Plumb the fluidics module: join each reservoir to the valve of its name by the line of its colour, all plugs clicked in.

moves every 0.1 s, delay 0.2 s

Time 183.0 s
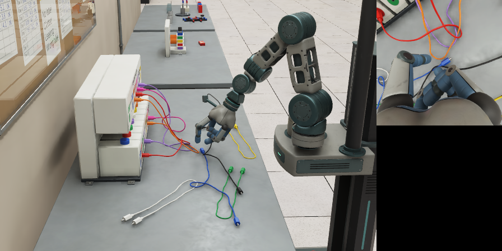C522 R516689672450587498582548531016t500461657i477500594m500496647r516500622e586578649

R500511510499507489500
R500513510499507489500r503500495
R500514508499506490500
R500513505500504494500
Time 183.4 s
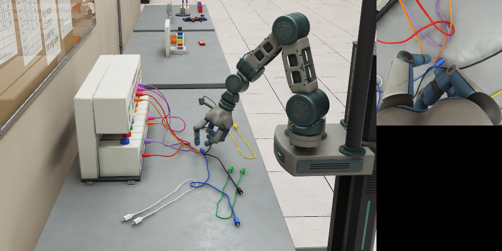C522 R516694676463593500590537523016t500461657i477500594m500496647r516500622e580579651

R500512502r503500496
R500509500
R500506500
hold
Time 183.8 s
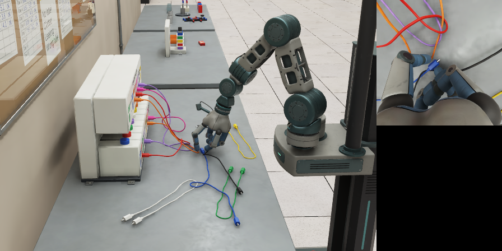C522 R516699678468595501593532520016t500461657i477500594m500496647r516500623e575581653

hold
hold
hold
hold
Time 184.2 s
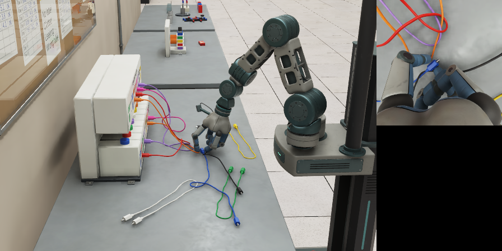C522 R516700678467595501593532520015t500461657i477500594m500496646r516500623e575581653

Rt500504501
Rt500503501
Rt500503501
Rt500509497
Rt500509497
Rt500509497
Rt500509497
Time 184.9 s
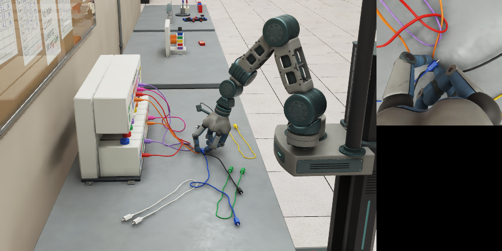C522 R516699678467594501593532520010t500467657i477500594m500496646r516500623e575581653

hold
Rt500508497m500500501
hold
hold
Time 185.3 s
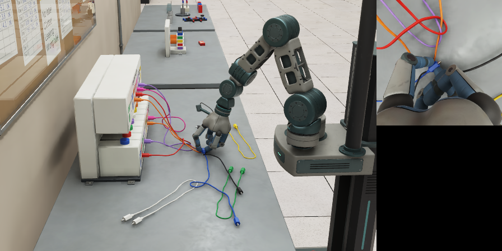C522 R516699678467594501593532520008t500470656i477500594m500496647r516500623e575581653

R501497500502500499500m500499500
R501491499504500498500
R502485498506502498500
R504482497507504497500m500498498
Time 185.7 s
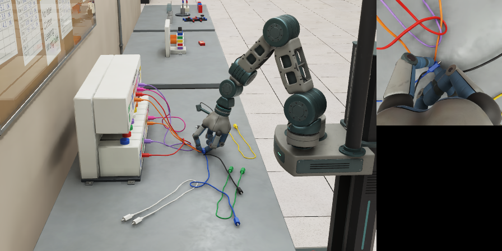C522 R516698678468595503593531520006t500473655i477500594m500498648r516500623e576580651

R511487493503509495500
R517493490498514495500m500497497
R521498489496517495500m500495497
R522499490496518494500
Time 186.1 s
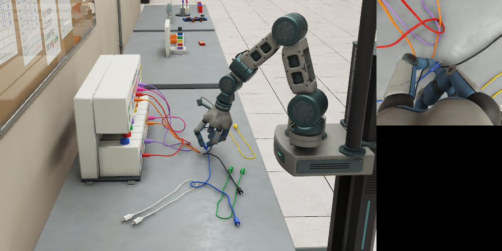C522 R520692675474596511596525512005t500475655i477500594m500498648r516500623e583578645

R522500490496517494500m500495497
R520501490496516495500
R514506493498512496500
R508512496499506497500
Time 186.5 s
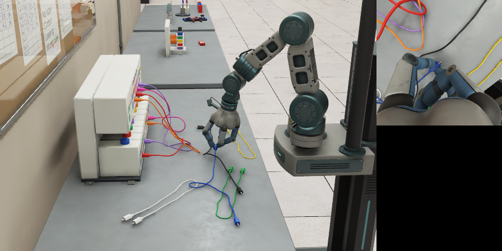C522 R529692671484598510597517486005t500474655i477500594m500498648r516500623e587577642

R503514498
R501512500
R500508500500500500500
R499504500
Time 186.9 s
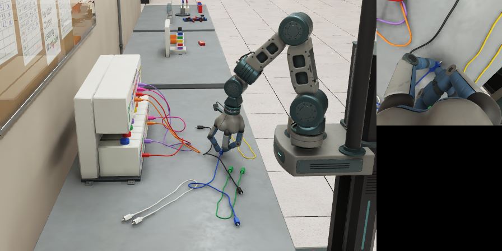C522 R533697669488599510596514477005t500474655i477500594m500498648r516500623e583578644

Rm500498498
hold
hold
Rm500497498
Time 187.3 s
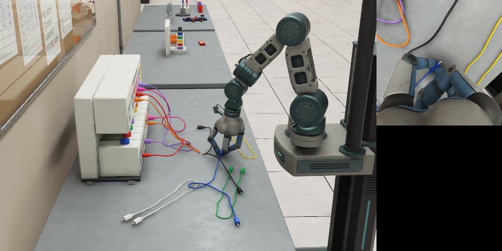C522 R532698669488599510596514477005t500475654i477500594m500498648r516500623e583578644

hold
Rt500497499m500496497
R500502500
Rt500497499
Rt500497499m500497499
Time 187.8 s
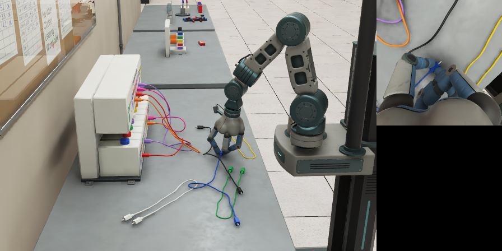C522 R533698669488599510596514477006t500472654i477500594m500497646r516500623e582578644

Rt500496500
Rt500494501
Rt500492502m500499500
Rt500496501m500500501
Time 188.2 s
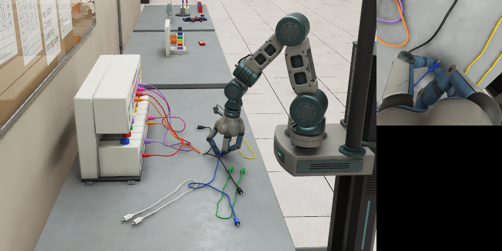C522 R533698669488599510596514477009t500467653i477500594m500495646r516500623e582578644

hold
Rt500501500
Rm500500499
Rt500501500
hold
R500498500t500499501i499500504r509500483
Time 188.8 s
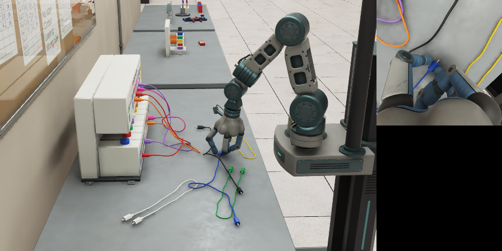C522 R532698669488599510596514477014t500464655i477500594m500496647r516500623e582578644

R500492500t500497502
R500483499500498500500t500496502
R501473496500493498500
R501472490501485495500t500498501
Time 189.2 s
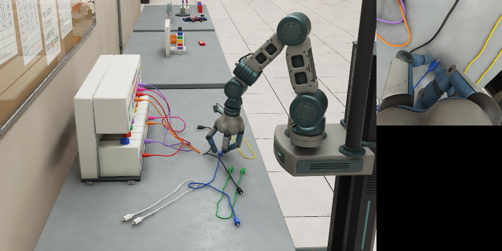C522 R532695669488599510597514478016t500461656i477500594m500496647r516500622e585577643

R500482482502473492500
R499492477501464490500
R499497475500461489500
R500499476499460489500
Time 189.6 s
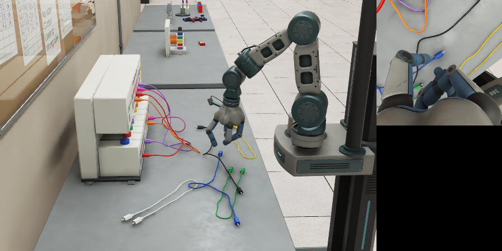C522 R533686662495599509599504515018t500459657i477500594m500496647r516500622e590576639

R500499475498460490500
R500499475497461490500e492505496
R500498475496461490500
R500498475495460490500
